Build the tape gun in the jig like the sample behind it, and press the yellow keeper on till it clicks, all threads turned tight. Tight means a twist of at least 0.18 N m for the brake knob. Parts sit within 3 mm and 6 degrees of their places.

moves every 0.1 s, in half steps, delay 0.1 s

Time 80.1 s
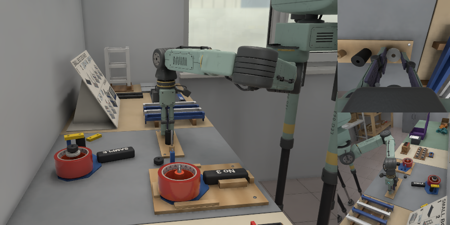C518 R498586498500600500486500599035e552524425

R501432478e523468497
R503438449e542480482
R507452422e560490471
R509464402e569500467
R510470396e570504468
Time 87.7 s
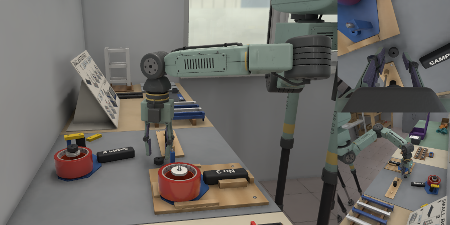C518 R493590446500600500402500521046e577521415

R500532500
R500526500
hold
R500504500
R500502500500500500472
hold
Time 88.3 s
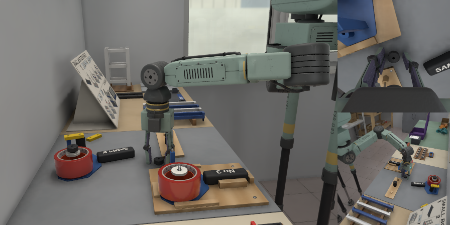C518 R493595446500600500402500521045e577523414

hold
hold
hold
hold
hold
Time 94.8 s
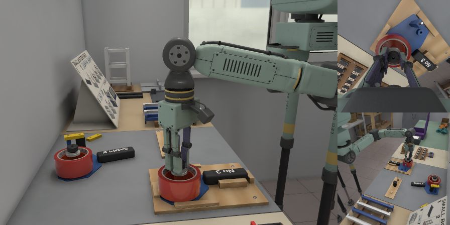C518 R506576404500600500582500557026e595532410

R498502499500618500500
R498502499500616500500e497512498
R498502499500618500500
R498502499500618500500e494508499
R497502501500618500500
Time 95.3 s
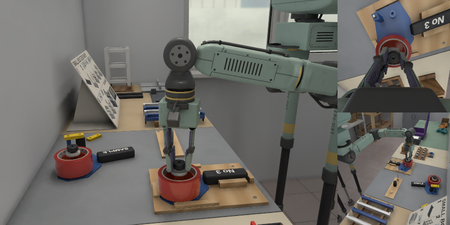C518 R506576404500600500591500458026e595534410

R497500501500616500500e496504500
R497500501500610500500
R499500502500574500500
hold
hold
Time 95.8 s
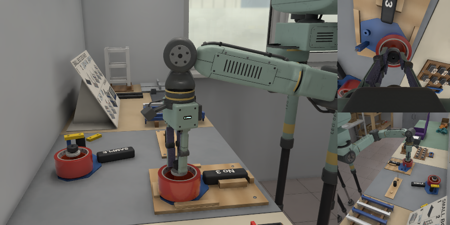C518 R506576404500600500530500405026e594536409

hold
R499500502500500500512
R499498502500492500500
R499498502500454500500e497490501
R500498500500412500500e504460505
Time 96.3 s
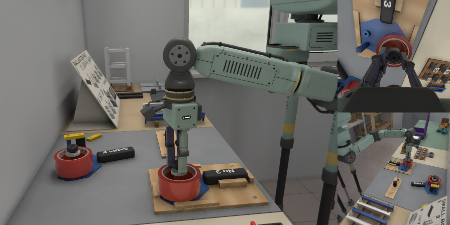C518 R506576404500600500540500409039e594535409

R501500498500386500500e508452507
R501500498500382500500
R500500500500382500500e503480504
R500500500500382500500
R500498500500384500500e504478505
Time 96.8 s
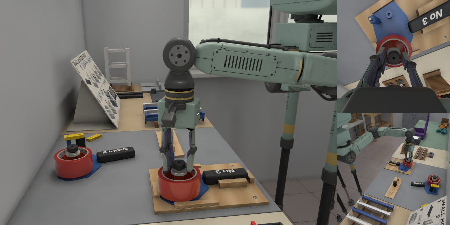C518 R506576404500600500600500497039e595527411

R500500500500380500500
R500500500500380500500e502476505
R500500500500382500500
R500500500500384500500
R500500500500382500500
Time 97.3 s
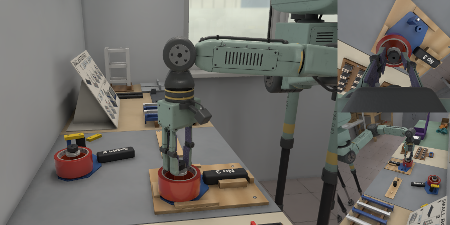C518 R506576404500600500561500580039e596523412

R500500500500384500500
R500500500500382500500e502482505
R500500500500382500500
R500500500500384500500e501474507
R500500500500382500500
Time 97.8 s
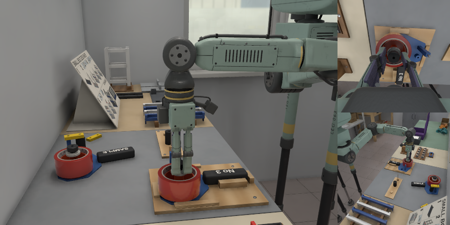C518 R506576404500600500453500588039e596518413

R500500500500384500500
R500500500500382500500
R500500500500380500500e503504499
R500498500500382500500
R500500500500384500500
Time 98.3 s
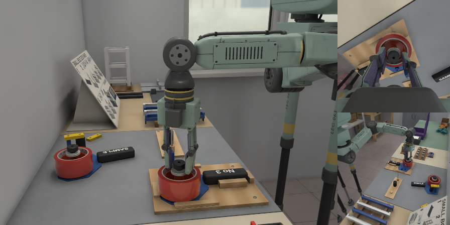C518 R506576404500600500400500504039e596517413

R500500500500382500500e501506498
R500500500500382500500
R500502500500382500500
R500498500498388499479e500474509
R500500500500412500500
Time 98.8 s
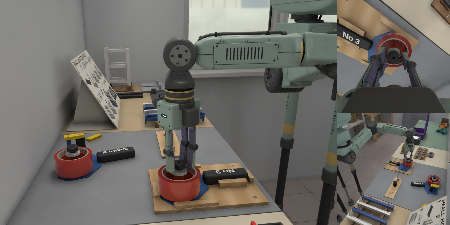C518 R506576404500600500437500422038e596515414

R500500500500446500500
R500502500500472500500
R500500500500492500500
R500502500500514500500
R500502500500536500500
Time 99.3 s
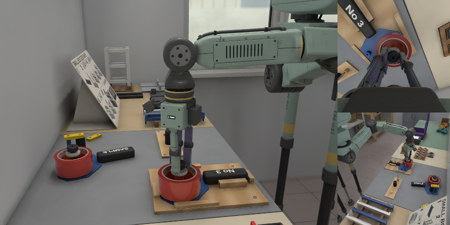C518 R506576404500600500456500410027e596514415

R500502500500570500500e503514495
R500502500500600500500
R500502500500616500500e502524492
R500502500500618500500
R500502500500620500500e499524493
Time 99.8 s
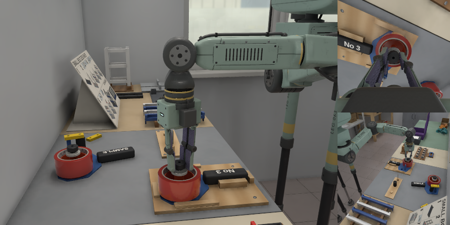C518 R506576404500600500402500482027e596519413

R500502500500620500500
R500502500500620500500e501522494
R500502500500616500500
R500502500500618500500e500520496
R500502500500618500500
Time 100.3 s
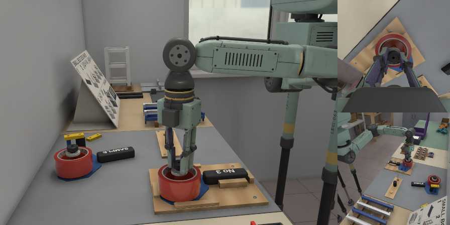C518 R506576404500600500427500569027e596525411

R500502500500620500500e497518496
R499502497500618500500
R498502499500618500500e499514497
R498502499500618500500
R498502499500620500500e495516497
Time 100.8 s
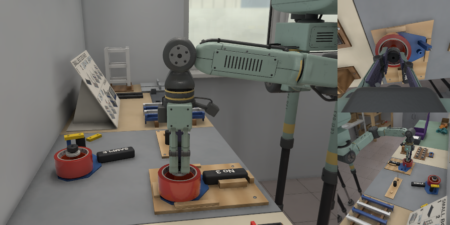C518 R506576404500600500524500597027e595529410

R498500499500618500500
R498500499500620500500e497512498
R498500499500620500500
R498500499500618500500e498508499
R497500501500620500500
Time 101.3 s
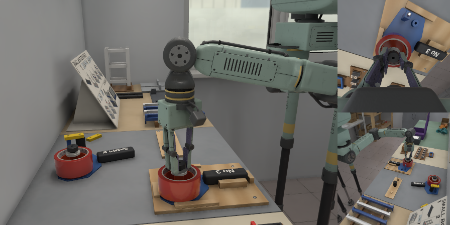C518 R506577404500600500599500517027e595533410

R497500501500620500500e496502500
R497500501501618498500e501482503
R499500502500616500500e501480503
R499500502500618500500
R499500502500618500500e498506499
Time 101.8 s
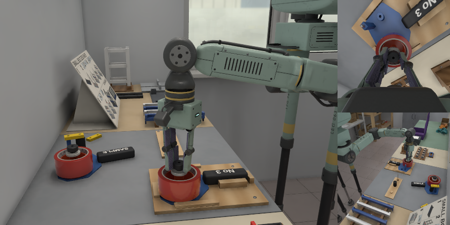C518 R506577404500600500565500424027e595532410

R500500500500614500500
R500500500500572500500
R500500500500530500500
hold
hold
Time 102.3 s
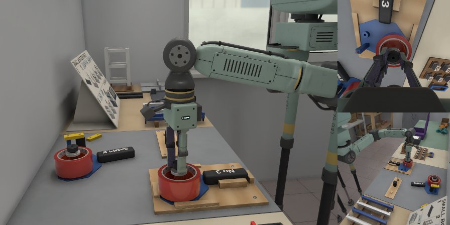C518 R506577404500600500527500404027e595534410

R500498500500500500512
R500498500500492500500
R500498500500454500500e497492501
R500500500501410498500e499488502
R500500500500388500500
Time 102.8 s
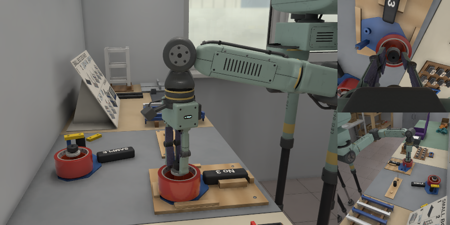C518 R506576404500600500556500417039e595532410

R500500500500384500500e503486502
R500500500500380500500
R500500500500382500500e501484503
R500500500500382500500e503482504
R500498500500382500500
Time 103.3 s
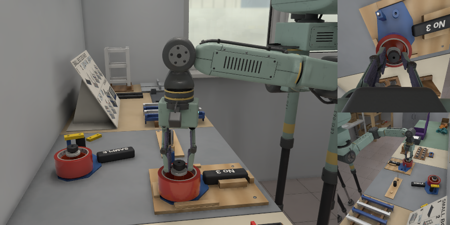C518 R506576404500600500599500516039e595529410

R500498500500382500500e503482504
R500500500500382500500
R500500500500382500500e504478505
R500500500500382500500
R500500500500382500500e506476506
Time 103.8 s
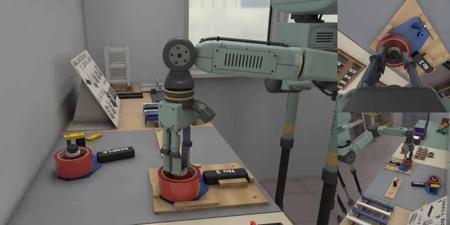C518 R506576404500600500545500589039e596524411

R500500500500380500500
R500500500500382500500e503476506
R500500500500382500500
R500500500500382500500e502474508
R500500500500382500500
